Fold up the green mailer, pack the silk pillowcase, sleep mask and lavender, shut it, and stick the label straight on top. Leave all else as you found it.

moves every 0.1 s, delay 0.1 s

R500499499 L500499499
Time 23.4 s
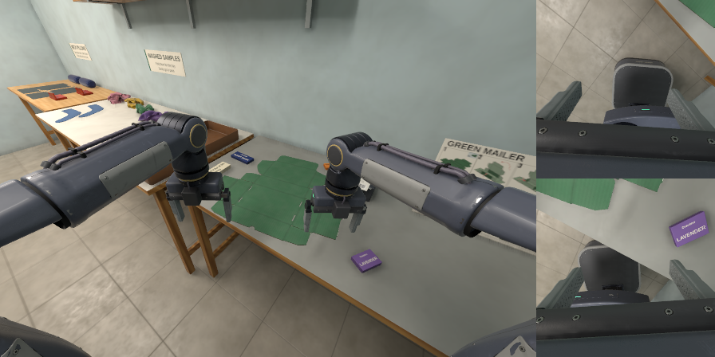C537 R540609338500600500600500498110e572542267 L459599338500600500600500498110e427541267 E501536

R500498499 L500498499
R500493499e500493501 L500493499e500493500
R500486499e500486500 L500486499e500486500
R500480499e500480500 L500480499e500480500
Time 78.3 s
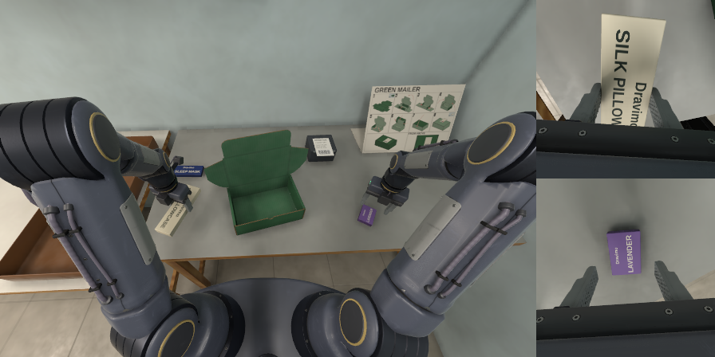C553 R595664341500600500587500450072e580547292 L425659338500600501593500463057e440541292 E500552

L536493480500529500500
L538494484500529500500
L540494489500529500500
L541495493500529500500
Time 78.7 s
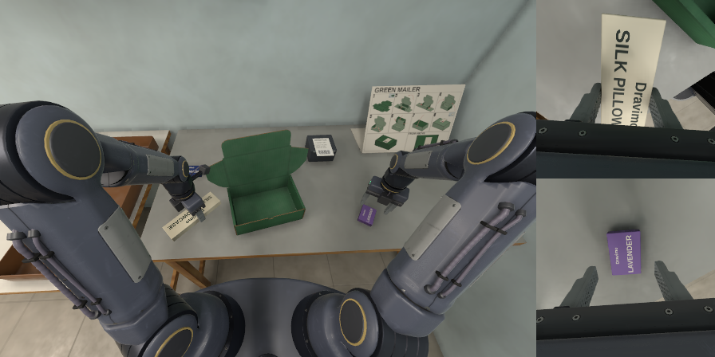C553 R595664342500600500587500450072e580547292 L440657331500600500569500428057e441537283 E500552

L541496499500529499500e512500501
L541498503499527499500
L545498509500522500500
L548499514500515500500
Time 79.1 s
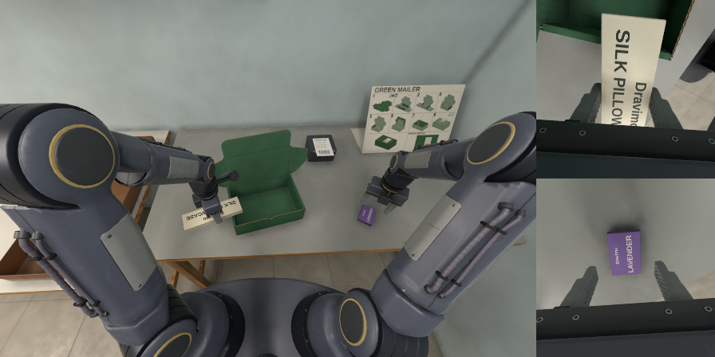C553 R595664342500600500587500450072e580547292 L458656331500600500535499406057e445536282 E500552

L551500519500507500500
L552501524500502499500
L553501526
L550500525
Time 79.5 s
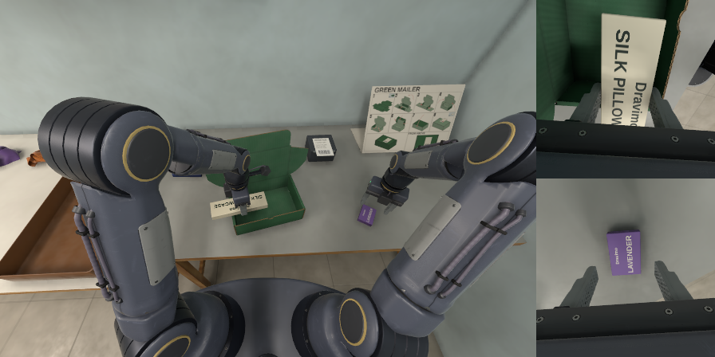C553 R595664341500600500587500450072e579547292 L479656340500600499526499403057e457540289 E500552

L544500521e531515514
L533500516
L517500509
L505499502
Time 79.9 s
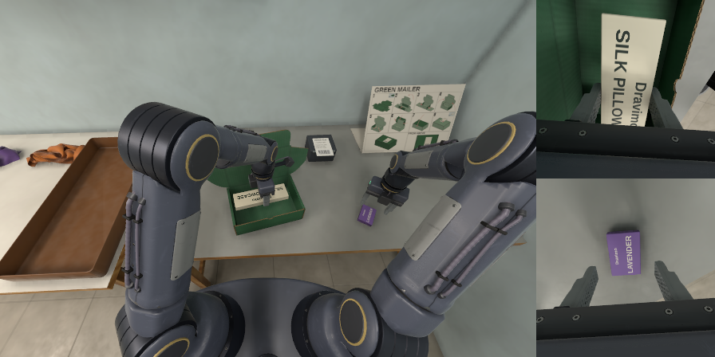C553 R595664341500600500587500450072e579547291 L496657349500600499526499403057e469546295 E500552

hold
hold
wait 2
L498499499
L497499499
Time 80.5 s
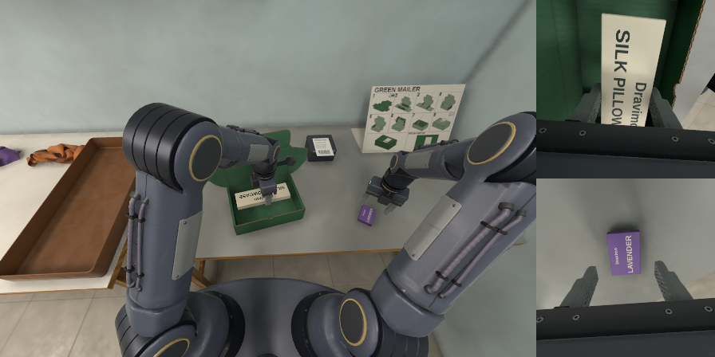C553 R595664341500600500587500450072e579547291 L497657349501600500526499403057e470546296 E500552

hold
hold
hold
L499510499
L499522499
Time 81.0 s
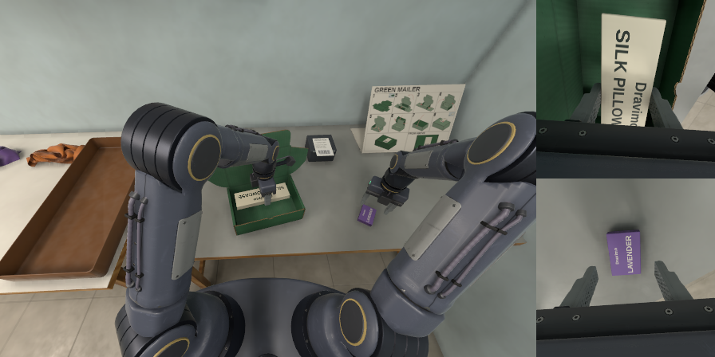C553 R595664341500600500587500450072e579547291 L496657349501600500526499403057e469546296 E500552

L499531499
L499533499
L499534499
L499532499
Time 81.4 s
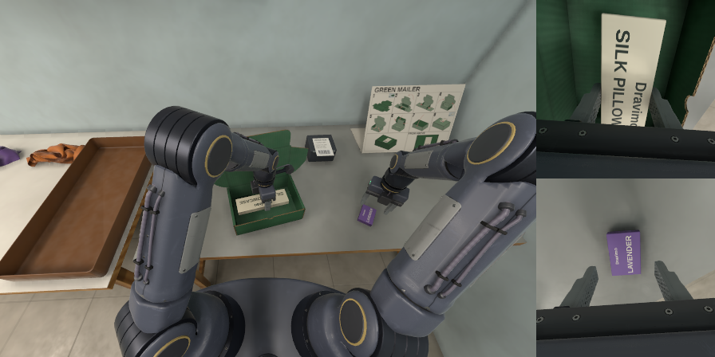C553 R595664341500600500587500450072e579547291 L496668349501600499526499403057e473551301 E500552

L499524499
L498516499500500500513
L498507499
L499502499
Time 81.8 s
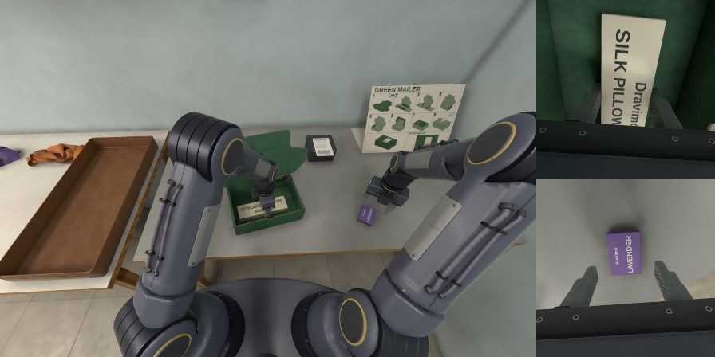C553 R595664341500600500587500450072e579547291 L496679349501600499526499403057e475557307 E500552

hold
L500497499
L499486499
L499472499
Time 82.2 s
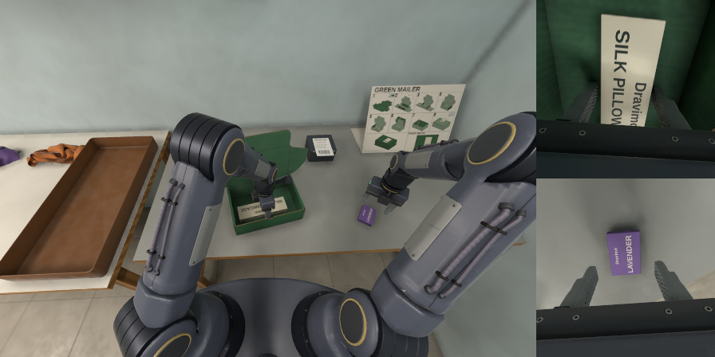C553 R595664341500600500587500450072e579547291 L496680349501600499526499403070e476557307 E500552

L499456499e491478478
L498444499
L493438497
L483442494
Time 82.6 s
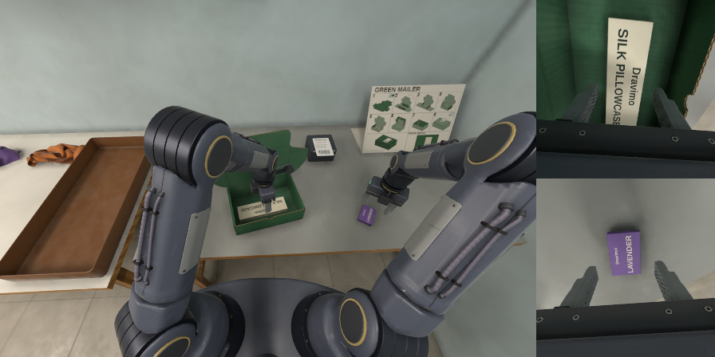C553 R595664341500600500587500450072e579547291 L496663349501600500526499403070e471548299 E500552

L468452488500501500500
L455463483500502500500
L446477480500503500500
L442485479500503500500e462487473
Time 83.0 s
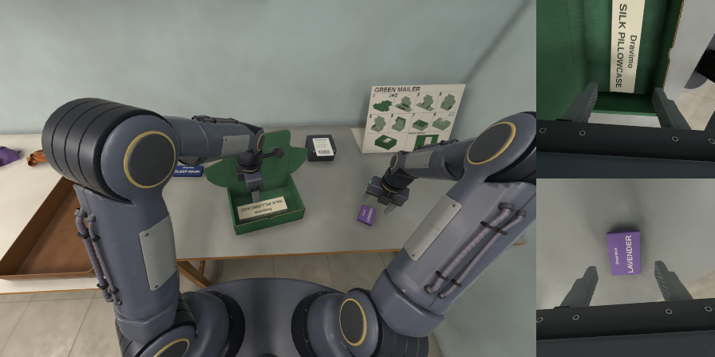C553 R595664341500600500587500450072e579547292 L484642345501600500524500403070e457538286 E500552

L440492478500503501500
L439496478500504501500
L439500480500504500500
L437501483500504500503
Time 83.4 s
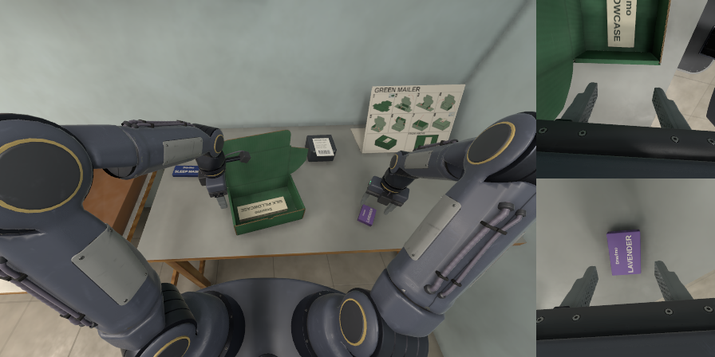C553 R595664342500600500587500450072e580547292 L460638336501600500520500402070e440534275 E500552

L439502491499503501500
L440502501499503501500
L443503516500503501500
L448504529500504501500
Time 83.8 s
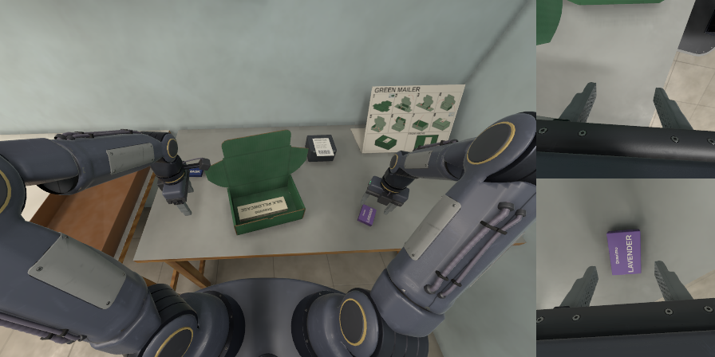C553 R595664342500600500587500450072e580547292 L434639332501600499515499401073e430534269 E500552

L459504542500504501500
L470504551500503500500e508517550
L480504558501503500503e509523554
L488505560501504500500
